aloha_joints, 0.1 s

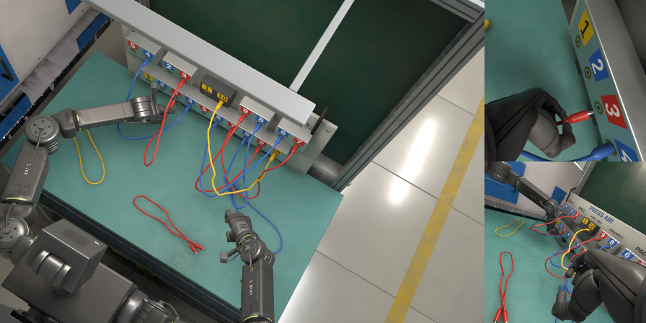R joints 4 129 -10 127 -16 28 138, 409 -251 260, -2 26 -97, 78 60 15, 13, tips 14 21 90, 14 58 91, 6 37 62, -9 34 55, -18 33 50. L joints 85 29 -92 71 -108 60 -18, 701 121 113, 58 -62 -53, 0 -65 76, 0, tips 15 -31 90, 16 -44 91, 6 -38 53, -8 -36 47, -18 -35 43. Torso joints 656. Base. Camera 16 -312 1710, 38 8 -92, 49 -86 13
[1.476, 0.506, -1.605, 1.232, -1.892, 1.043, -0.319, 0.00, 0.015, -0.031, 0.090, 0.016, -0.044, 0.091, 0.006, -0.038, 0.053, -0.008, -0.036, 0.047, -0.018, -0.035, 0.043, 0.074, 2.244, -0.180, 2.211, -0.281, 0.488, 2.410, 0.17, 0.014, 0.021, 0.090, 0.014, 0.058, 0.091, 0.006, 0.037, 0.062, -0.009, 0.034, 0.055, -0.018, 0.033, 0.050, 0.656, 0.000, 0.000, 0.000]

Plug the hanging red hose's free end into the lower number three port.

[1.472, 0.507, -1.607, 1.235, -1.900, 1.032, -0.313, 0.00, 0.018, -0.049, 0.080, 0.020, -0.026, 0.079, 0.006, -0.038, 0.053, -0.009, -0.037, 0.047, -0.018, -0.035, 0.043, 0.073, 2.248, -0.180, 2.211, -0.282, 0.489, 2.409, 0.17, 0.014, 0.021, 0.090, 0.014, 0.058, 0.091, 0.006, 0.036, 0.062, -0.009, 0.034, 0.055, -0.018, 0.033, 0.050, 0.656, 0.000, 0.000, 0.000]
